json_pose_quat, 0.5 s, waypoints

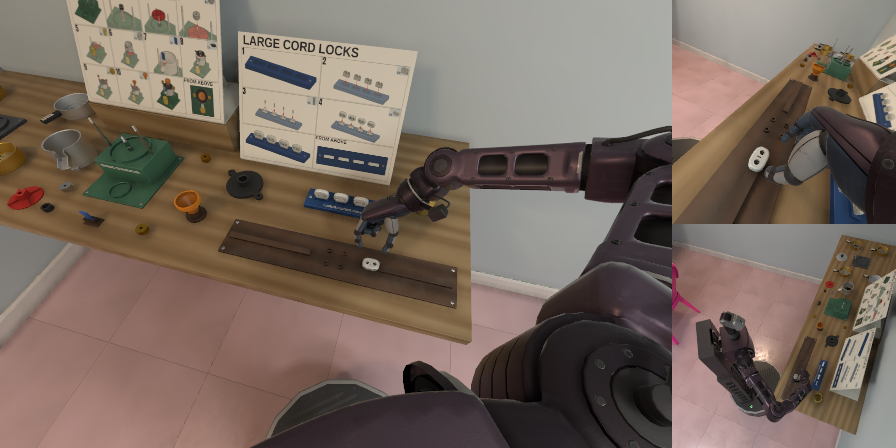R 369 -213 53, -32 24 -92, 60 80 0, 24, tips 12 14 105, 12 65 105, 6 36 62, -8 34 55, -18 33 50. Base. Head -22 54. Camera 117 -31 551, 54 -22 -81, -38 -93 0
{"arm": {"position": [0.369, -0.213, 0.053], "rotation": [0.192, -0.309, -0.929, -0.064], "gripper": 0.024, "thumb": [0.012, 0.014, 0.105], "index": [0.012, 0.065, 0.105], "middle": [0.006, 0.036, 0.062], "ring": [-0.008, 0.034, 0.055], "little": [-0.018, 0.033, 0.050]}, "base": [0.000, 0.000, 0.000], "head": [-0.389, 0.951]}

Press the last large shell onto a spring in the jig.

{"arm": {"position": [0.351, -0.207, 0.041], "rotation": [0.325, -0.297, -0.892, -0.107], "gripper": 0.025, "index": [0.012, 0.065, 0.106], "middle": [0.006, 0.037, 0.062], "little": [-0.017, 0.033, 0.050]}}
